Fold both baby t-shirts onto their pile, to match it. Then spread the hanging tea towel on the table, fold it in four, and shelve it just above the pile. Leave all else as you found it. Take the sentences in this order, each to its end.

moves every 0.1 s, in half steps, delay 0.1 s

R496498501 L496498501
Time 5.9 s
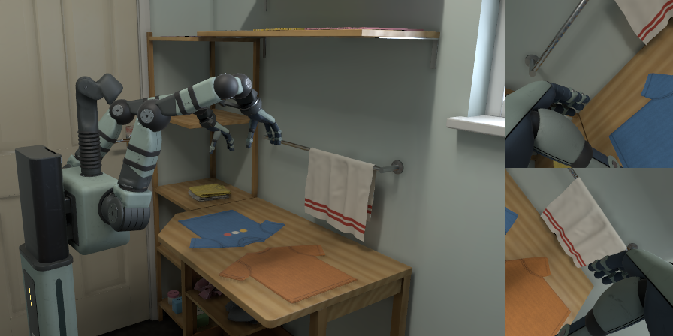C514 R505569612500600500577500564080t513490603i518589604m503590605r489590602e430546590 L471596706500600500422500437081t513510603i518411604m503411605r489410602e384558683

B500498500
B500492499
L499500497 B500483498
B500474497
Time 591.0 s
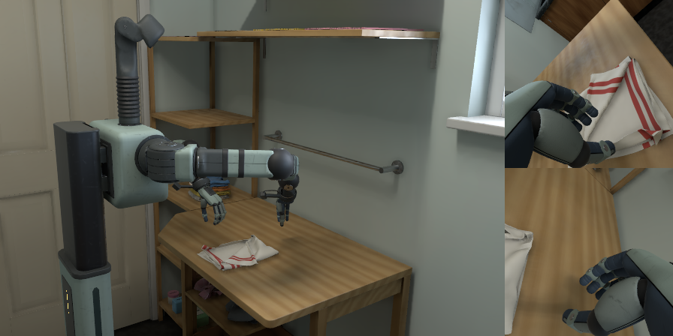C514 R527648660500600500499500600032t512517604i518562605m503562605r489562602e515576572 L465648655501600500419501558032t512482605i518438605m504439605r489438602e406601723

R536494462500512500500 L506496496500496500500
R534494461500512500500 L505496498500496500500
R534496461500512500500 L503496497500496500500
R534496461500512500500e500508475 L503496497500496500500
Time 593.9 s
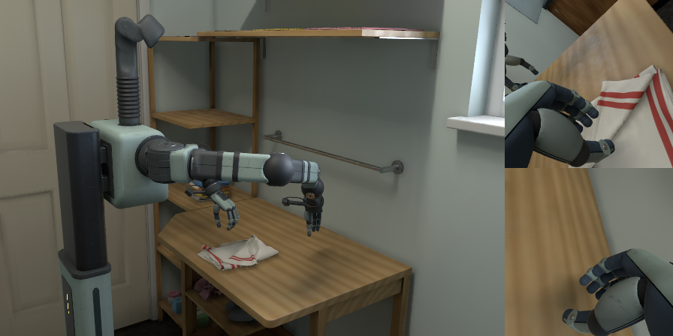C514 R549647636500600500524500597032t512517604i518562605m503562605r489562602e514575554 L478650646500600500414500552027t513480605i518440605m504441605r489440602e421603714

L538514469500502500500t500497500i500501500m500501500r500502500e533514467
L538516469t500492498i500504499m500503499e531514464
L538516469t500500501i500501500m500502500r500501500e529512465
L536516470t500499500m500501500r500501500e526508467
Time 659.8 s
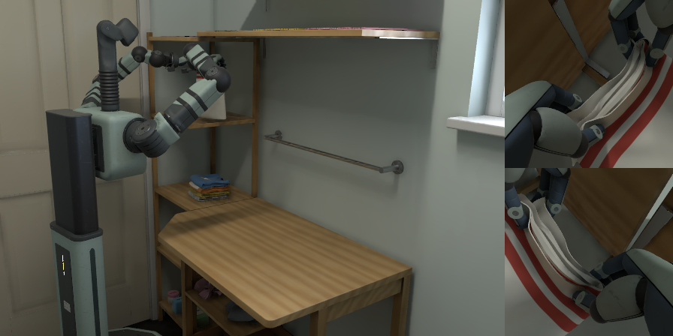C514 R464525776536567565525426562000t515538602i518551606m504547604r489543603e469528669 L446526795568566530436575480000t514463601i517449605m503451605r489455602e338543788

R503500539503504499500 L507500541501504498500e503522510
R505498540503504499500 L509500541503504499500e509522510
R506498538503504499500 L511498542503506499500
R508498539503504497500e485510537 L512498540501506498500
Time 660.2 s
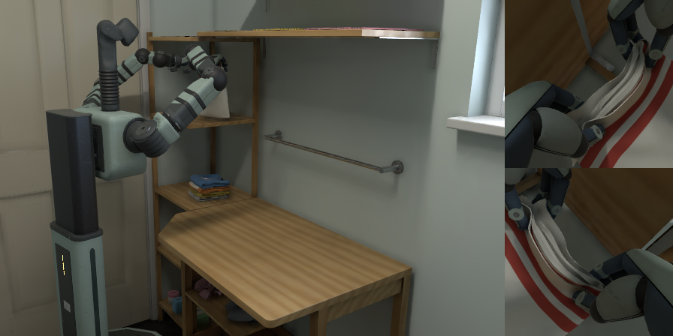C514 R465525786538565565526424560000t515538602i518551606m504547604r489543603e466528677 L448526805570565529437575483000t514463601i517449605m503451605r489455602e338546790

R509498537501504496500e484512539 L514500541501504496500
R510500537501504498500 L515500541503504497500
R512500538503504499500 L518500540503504499500
R515500537503506499500 L518498540501504498500
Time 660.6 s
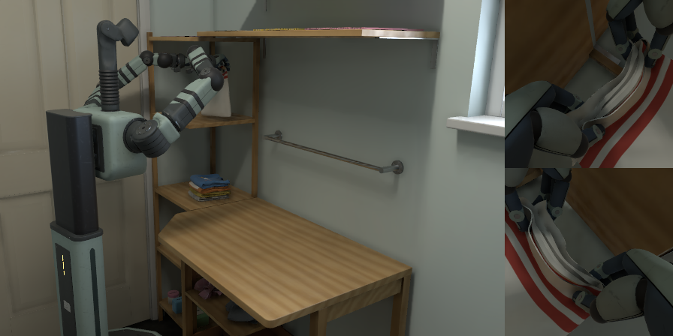C514 R467526795541564564527424559000t515538602i518551606m504547604r489543603e462529684 L451527814572564527437577486000t514463601i517449605m503451605r489455602e341549791

R517498536 L519498538501504498500
R517500536503504497500 L521500537501504498500
R518500534503504497500 L521500537503504497500
R519500532503504499500 L522500535
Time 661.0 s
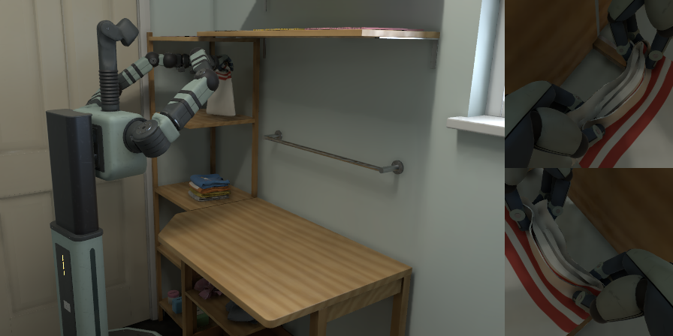C514 R471526803545563564528422557000t515538602i518551606m504547604r489543603e458531691 L456527823574563525438577488000t514463601i517449605m503451605r489455602e346548790

R519500532501504498500 L521500532501502498500
R517500529 L521498531501504498500
R516498527503502499500 L521500531
R518498523503502499500 L521498526503502499500
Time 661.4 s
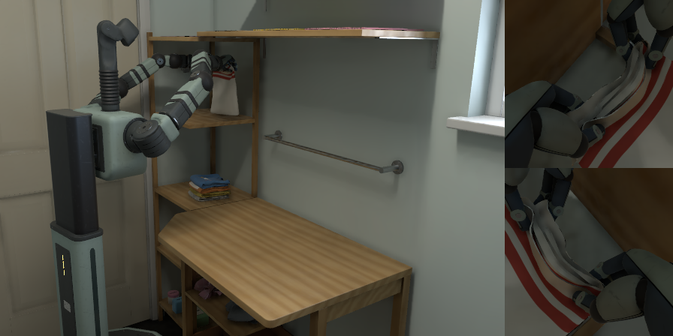C514 R475526811546562563529422556000t515538602i518551606m504547604r489543603e452533697 L460527831575562524438578491000t514463601i517449605m503451605r489455602e353547789

R516500520503504499500 L519498524501502498500
R515500518 L518498521501502498500
R512498515 L514498515
R508498507 L506498506
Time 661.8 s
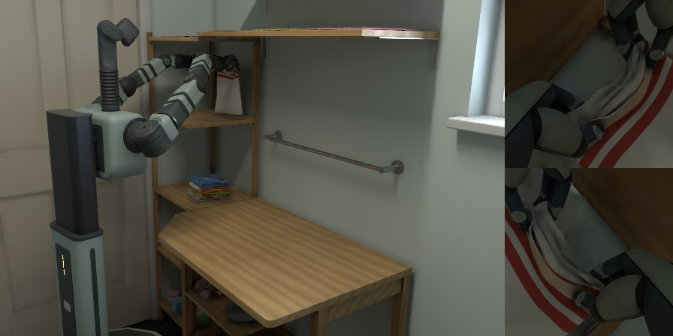C514 R479526816548561563529421554000t515538602i518551606m504547604r489543603e446536704 L465527837576561523439579492000t514463601i517449605m503451605r489455602e362545785

R503500499501502498500
hold
hold
hold
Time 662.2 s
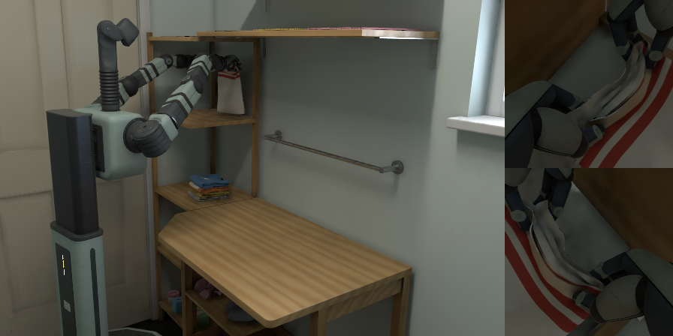C514 R480526818549561562529421554000t515538602i518551606m504547604r489543603e443538706 L465527838576561523439579492000t514463601i517449605m503451605r489455602e365544784

hold
L500500494500502500500
L499500489
hold
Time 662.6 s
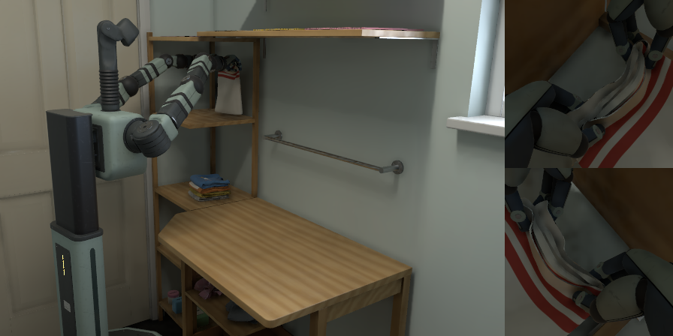C514 R480526818549561562529421554000t515538602i518551606m504547604r489543603e443538706 L465527838576561522439579492000t514463601i517449605m503451605r489455602e365544784

hold
hold
hold
hold
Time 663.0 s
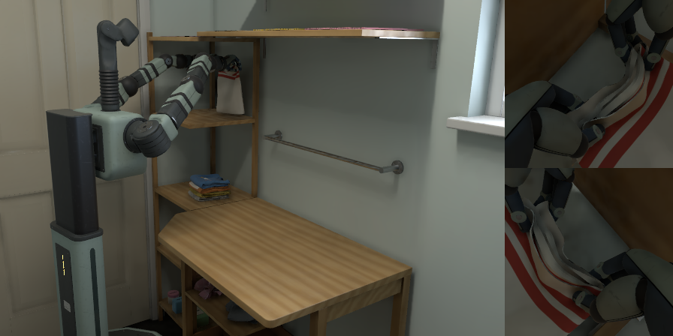C514 R480526818549561562529421554000t515538602i518551606m504547604r489543603e443538706 L465527838576561522439579492000t514463601i517449605m503451605r489455602e365545784

hold
hold
hold
hold
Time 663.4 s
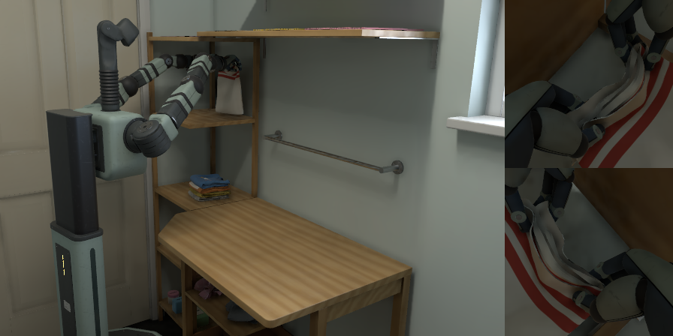C514 R480526818549561562529421554000t515538602i518551606m504547604r489543603e443538706 L465527838576561522439579492000t514463601i517449605m503451605r489455602e365545784

hold
hold
R499504489499500502500 L498506495
R498510487 L496510494499500502500
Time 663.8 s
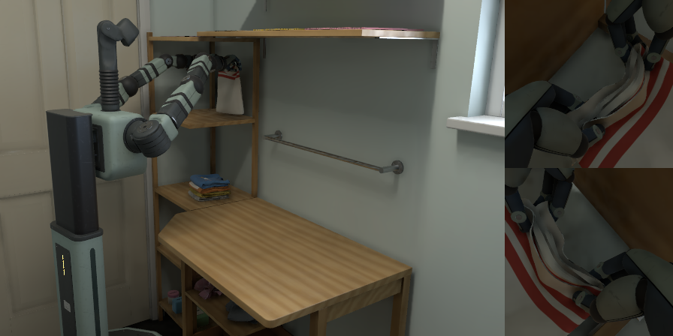C514 R480526818549561562529421554000t515538602i518551606m504547604r489543603e443538706 L465527838576561522439579493000t514463601i517449605m503451605r489455602e365545784

R498514487499498502500 L493512496
R498514487499498502500 L494512492499500502500
R496514486499500504500 L492514491499500502500
R490512486 L489512488499500502500
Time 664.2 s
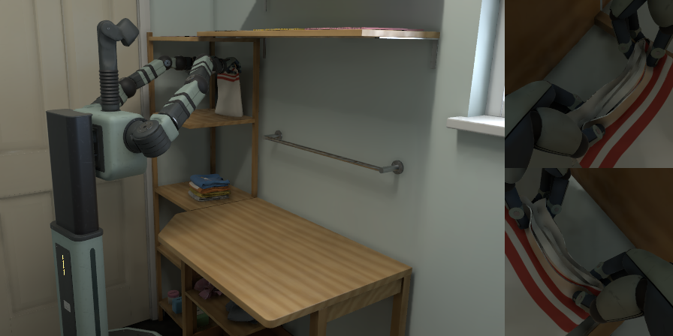C514 R479529816547562562530422555000t515538602i518551606m504547604r489543603e447537704 L464530838575562522438578492000t514463601i517449605m503451605r489455602e363546786

R484510484499500502500 L484512486499500502500
R481510483497500501500 L481510483499500502500
R479512480 L477510480499500502500e474518514
R477512480499500502500e517504493 L477512480499500502500e476520513
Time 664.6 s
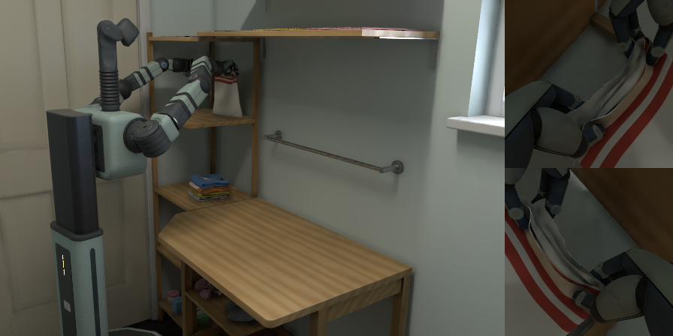C514 R477532814547564561531423556000t515538602i518551606m504547604r489543603e450536701 L462533836574563522437577491000t514463601i517449605m503451605r489455602e357548788

R479512480499500504500 L479514482499500504500
R481516483 L479514480
R481516483499500502500 L481514481
R481514483499500502500 L481516483497500501500
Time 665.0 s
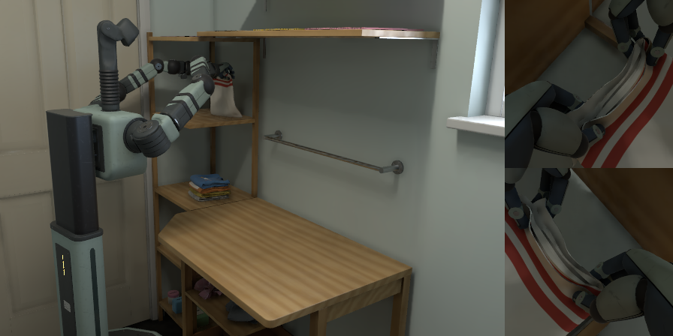C514 R472535811546565561533424557000t515538602i518551606m504547604r489543603e453536699 L457536832573565521435576491000t514463601i517449605m503451605r489455602e350552791

R482516483 L480516485497500503500
R482518483497500503500 L482516483
R485518482 L484518484
R484518484 L482520483499500502500
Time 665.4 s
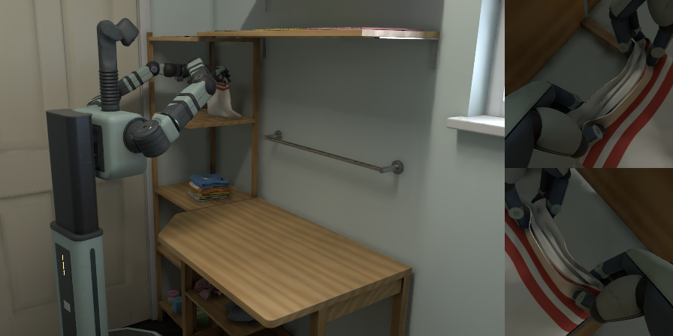C514 R468539808545567560534426558000t515538602i518551606m504547604r489543603e455536698 L453540830572566520434575489000t514463601i517449605m503451605r489455602e344555793

R482520483499500502500 L482520483499500504500
R481520483499500504500 L482520485
R482520483 L482522485499502504500
R484522486499500502500 L482522483
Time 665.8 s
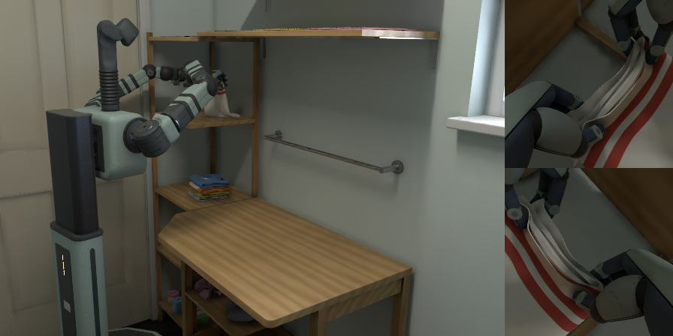C514 R464544805543568559535427558000t515538602i518551606m504547604r489543603e457536697 L449545827571568520433573489000t514463601i517449605m503451605r489455602e339557793

R484524486497500501500 L484522484497500501500
R482524483497500503500 L484524486497500501500
R482524483 L482524483499500502500
R484522484499500502500 L484524484499500504500e487516502
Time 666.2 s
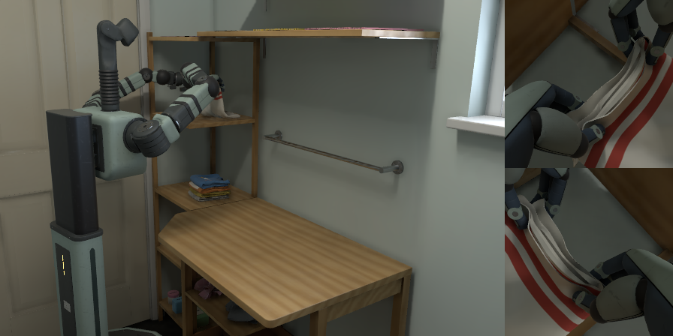C514 R460549803542569558536428559000t515538602i518551606m504547604r489543603e458537697 L445550825570569518432572488000t514463601i517449605m503451605r489455602e334560794

R489514488 L489514488e495514502
hold
hold
hold
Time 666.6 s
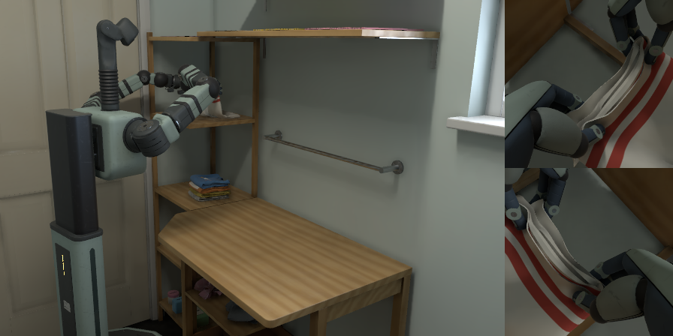C514 R459552802542570558537429559000t515538602i518551606m504547604r489543603e459538697 L443553823569570518431571488000t514463601i517449605m503451605r489455602e331562794

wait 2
R500498494 L501496498
L501494498
R502498494
hold
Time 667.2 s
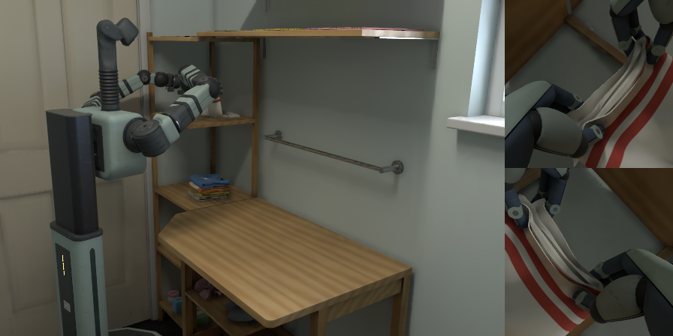C514 R459552801542570558537429560000t515538602i518551606m504547604r489543603e459538697 L444552824569570518431571488000t514463601i517449605m503451605r489455602e331562794

L499498497
hold
R498500495 L497500497
R496504492e503510503 L496502494
R492506491 L492504491
R492506491 L492506491
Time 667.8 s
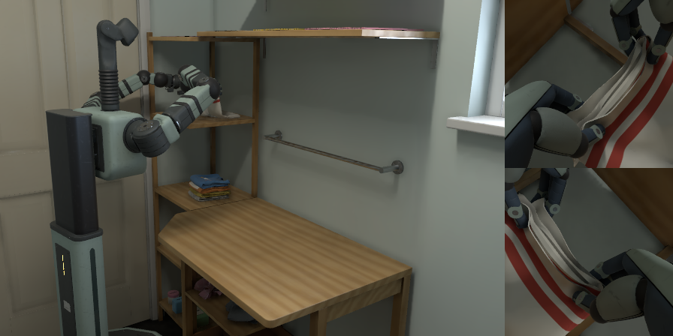C514 R458552801542570558537429559000t515538602i518551606m504547604r489543603e459538697 L443553823569570518431571488000t514463601i517449605m503451605r489455602e331563794

R492506491 L490506492
R492506491499500502500 L490506492
R492506491 L492506491
R492504491 L492506491
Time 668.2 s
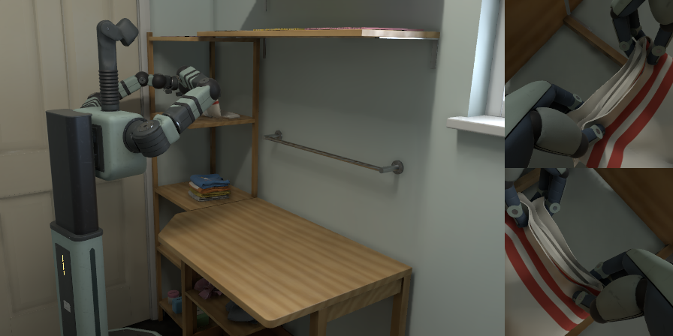C514 R457554800541570558537429560000t515538602i518551606m504547604r489543603e459539697 L441555822569570518431571488000t514463601i517449605m503451605r489455602e328564794

R492506491 L492506491499500502500
R492506491 L492506491
R492506491 L492506493
R492506491 L492506493
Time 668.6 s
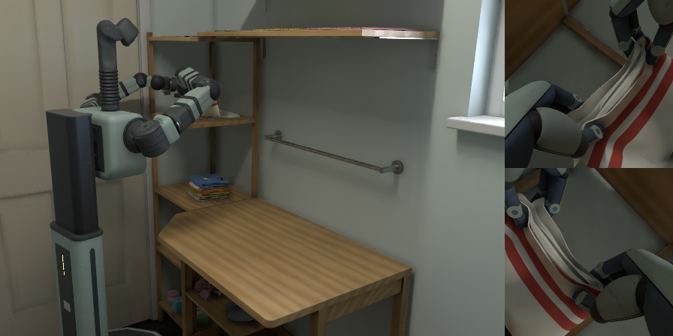C514 R455556799541570558537429560000t515538602i518551606m504547604r489543603e459540697 L440556821569571518430571487000t514463601i517449605m503451605r489455602e327564794

R492506493 L492504491
R492506493499500502500 L492504491
R492506491 L492506491
R492506491 L494506492
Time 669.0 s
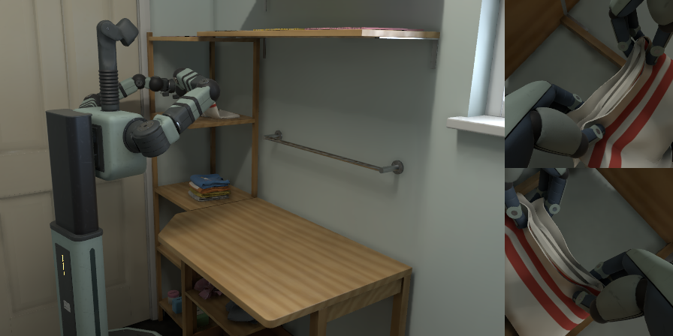C514 R453557798541571557538430560000t515538602i518551606m504547604r489543603e459540698 L438558820569571518430571487000t514463601i517449605m503451605r489455602e324565793

R492506491 L494506492497500501500
R492506491 L492506491
R492506491 L492506491
R492506491 L492506491
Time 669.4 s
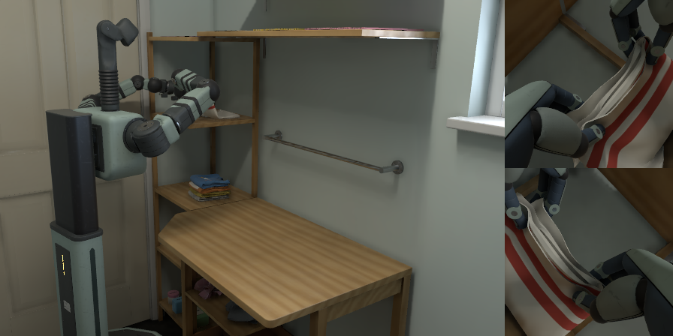C514 R452559797541571557538430560000t515538602i518551606m504547604r489543603e459540698 L437560819568571517430570486000t514463601i517449605m503451605r489455602e323566793

R492506491 L492506491
R492506491 L492506491
R492506491499500502500 L492506491
R492508493 L492506493
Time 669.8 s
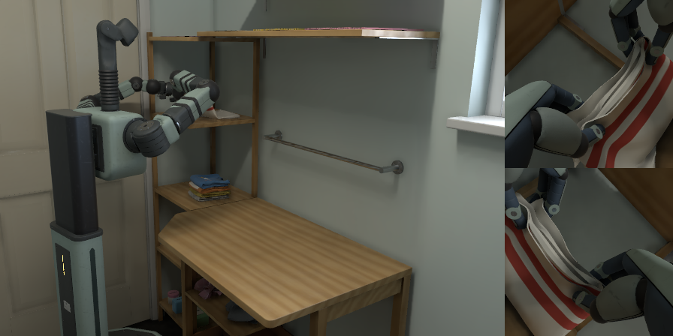C514 R450560796541571557538430560000t515538602i518551606m504547604r489543603e458541699 L435561818568571517430570486000t514463601i517449605m503451605r489455602e321567793

R492508493 L492506491
R492506491 L492506491499500502500
R492506491 L494506492
R492506491 L494506492
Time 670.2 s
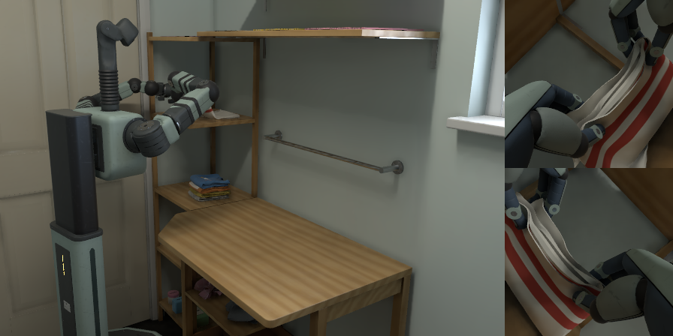C514 R449562795540572557539430560000t515538602i518551606m504547604r489543603e458541700 L433563817568572517430570486000t514463601i517449605m503451605r489455602e319567792

R492506491 L494508492
R492506491e494494500 L492506491
R492506491e492490499 L492506493
R492506491e494492500 L492506493
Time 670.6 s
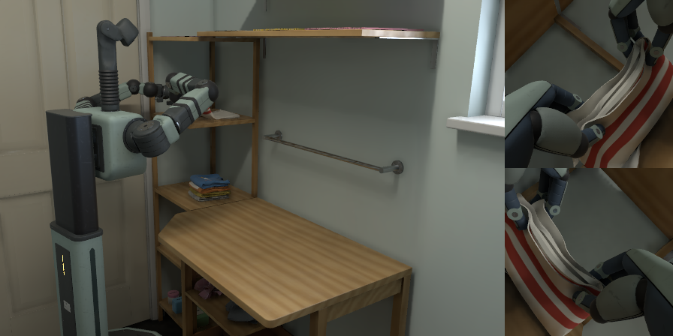C514 R447564794540572557539430560000t515538602i518551606m504547604r489543603e457541700 L432565816568572517429570486000t514463601i517449605m503451605r489455602e317568792

R492506491499500502500e495496502 L494506492
R494506492e495496502 L494508492
R494506492e493494502 L494508492
R492506491e493496502 L492506491
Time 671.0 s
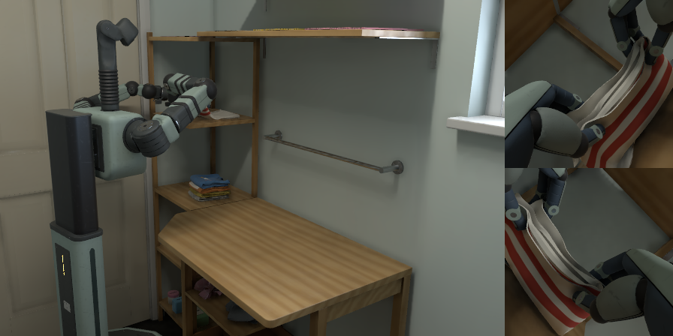C514 R446566793540572557539431561000t515538602i518551606m504547604r489543603e456540700 L431567815568572517429569486000t514463601i517449605m503451605r489455602e315569791

R492506491e493496502 L492506491499500502500
R492508491e493496502 L492506491
R494508492e493494502 L494506492
R494506492e493494502 L494508492
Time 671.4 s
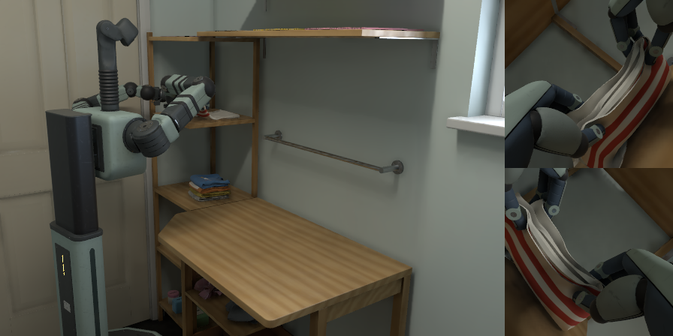C514 R444568792540572557539431561000t515538602i518551606m504547604r489543603e454538700 L429568814567572516429569486000t514463601i517449605m503451605r489455602e313569791

R494506492e491494501 L492506491
R492508491e491496501 L492506491
R492506491e493496502 L492506491
R492506491e493496502 L494506494
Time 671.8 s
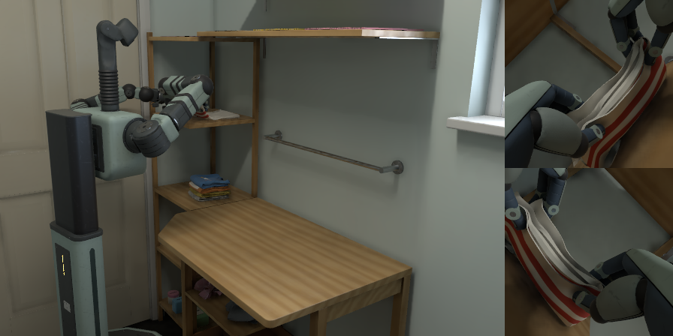C514 R443570792540572557539431561000t515538602i518551606m504547604r489543603e453537700 L428570813567572516429569486000t514463601i517449605m503451605r489455602e311570790

R492506491e492498504 L494508494
R494508492e495500502 L494508492
R494508492499500502500e495498502 L494506492
R492508491 L494506492
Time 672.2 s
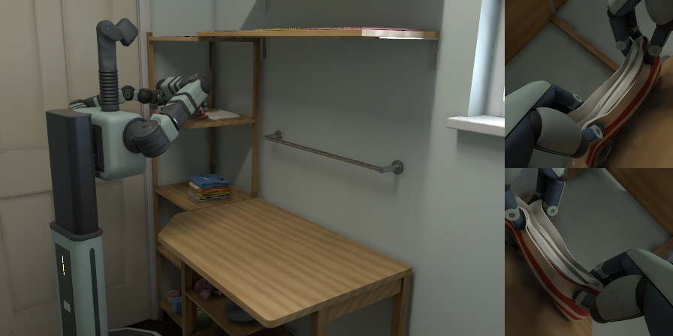C514 R442571791540572557539431561000t515538602i518551606m504547604r489543603e451536701 L426572812567572516429569486000t514463601i517449605m503451605r489455602e310571789

R492506491 L492506491
R492506491 L492508491
R494506492e490496503 L494506494499500502500
R494508492e489492502 L494506494
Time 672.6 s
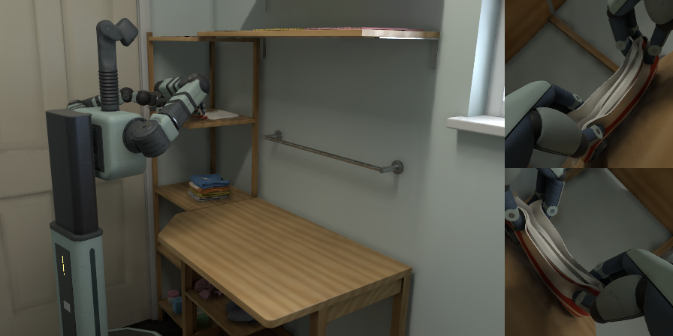C514 R440573789539573556540432561000t515538602i518551606m504547604r489543603e450536701 L425574811567573516429569486000t514463601i517449605m503451605r489455602e308571789

R494508492e489494502 L494506492
R492506491e490496503 L494508492
R496504494e493498502 L496504494
hold
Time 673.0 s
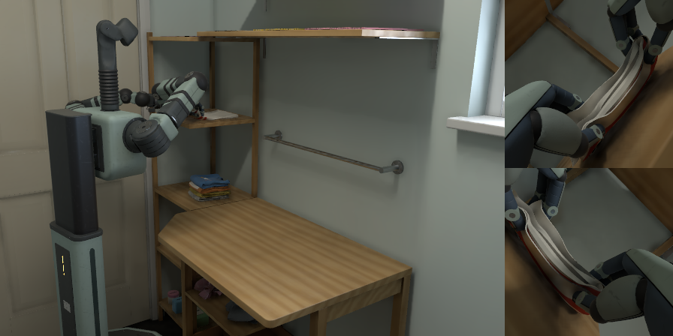C514 R439575789539573556540432561000t515538602i518551606m504547604r489543603e448534701 L424576811566573516428568486000t514463601i517449605m503451605r489455602e306572788

hold
R499498496
hold
L499498496
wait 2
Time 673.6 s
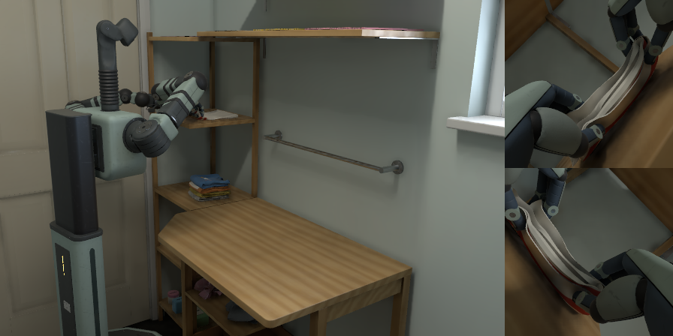C514 R439575789539573556540432561000t515538602i518551606m504547604r489543603e447534702 L424576810566573516428568486000t514463601i517449605m503451605r489455602e306572788

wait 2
Rt500512495i499485495m500496499
R499498496499500502500t499503499i499491497m500499500r500503500e494492498 L499498496
Rt498493502i499498499m500503501r500507500e489486494 Lt500492497i500510497m500504499r500499500
R498498495497500501500t498492502i499499499 L498498495497500501500t499502501i501504499m500499500r500495500
R498498495t498488502i499504499m500506501r500508500e491490497 Lt498510503i501498500m500496500r500492500
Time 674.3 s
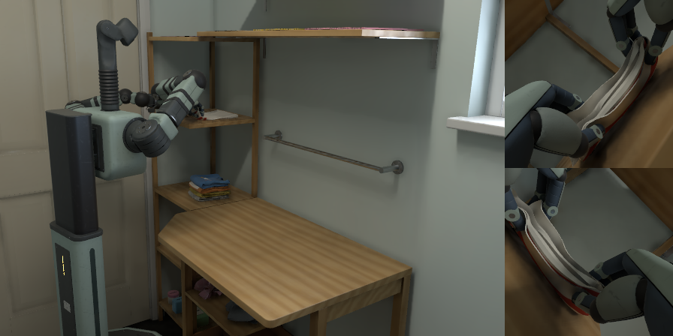C514 R439575789538573556540432561000t514536603i518550606m503548605r489546603e446532701 L424576810566573516428568486001t514463602i517449605m503451605r489455602e306572788

Rt499493501i500502500m500502500r500502500e489488496 L500496494t498510503i501499500m500497500r500494500
R500498494t499494500i500504500m500504500r500504500 L500498494t498513502i500494500m500495500r500493500
R498498493499500502500t500499500i500501500m500501500r500501500e489490496 L498498495499500502500t499505501i500498501m500499501r500498500
Rt500497500i500504500m500504500r500505500e487486495 Lt500505500i500496500m500496500r500496500
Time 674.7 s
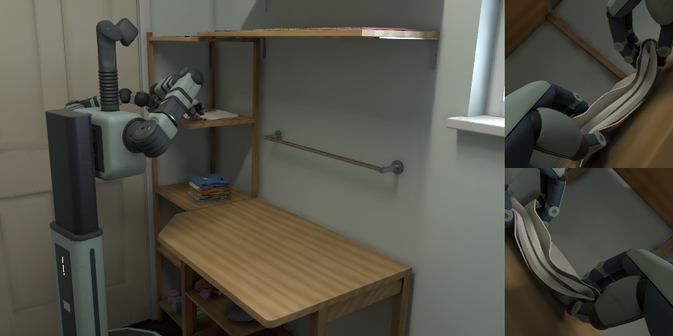C514 R438575788538574555540433562013t512526605i518552605m503552605r489552603e444530700 L423576810566574515428568485014t512473605i518448605m503447605r489447602e306572788

R498498495499500504500t500499500i500502500m500502500r500502500 L498496495499500504500t501500500i500499500m500499500r500499500
R496498494t500496500i500505500m500505500r500505500e491490497 L496496494t501503500i500496500m500496500r500496500
R498496493497500503500t500499500i500501500m500501500r500501500e487488495 L498496495499500504500t500501500i500499500m500499500r500499500
R496496494497500503500t500496500i500504500m500504500r500504500e487488494 L496498494497500503500t500504500i500496500m500496500r500496500
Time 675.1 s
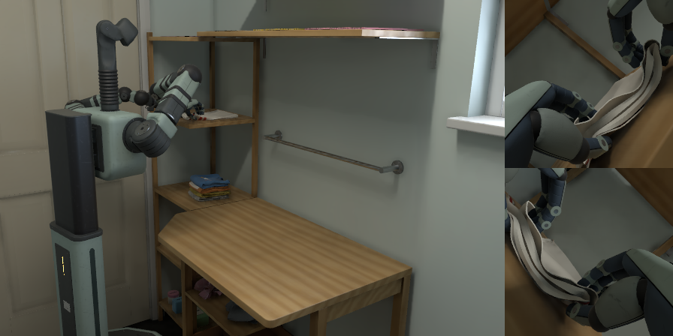C514 R438575788536576554542435563019t512524604i518555605m503555605r489556603e442527699 L423576809564575514427566484020t513477605i518444605m503444605r489444602e306571788

R496496494t500498500i500501500m500501500r500501500e489492496 L496496492497500503500t500501500i500499500m500499500r500499500
R496496494499500504500t500495500i500505500m500504500r500505500e489492496 Lt500504500i500496500m500496500r500496500
R496498492499500504500t500499500i500501500m500501500r500501500e491492497 L498496495499500504500t500501500i500499500m500499500r500499500
R498498493499500504500t500496500i500504500m500504500r500504500e494494498 L496496494t500504500i500496500m500496500r501496500
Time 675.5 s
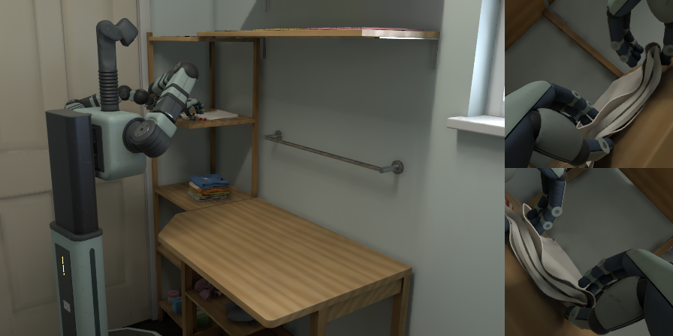C514 R437575787535577553543437564025t512520604i518558605m503558605r489559603e439524697 L422575809563577513425564483026t513480605i518441605m503441605r489441602e306571788

R498496493t500496500i500504500m500504500r500504499e498498499 L494496494499500504500t500505500i500496500m500496500r501496500
R498496495499500502500
L499500496r500498500
L501500496
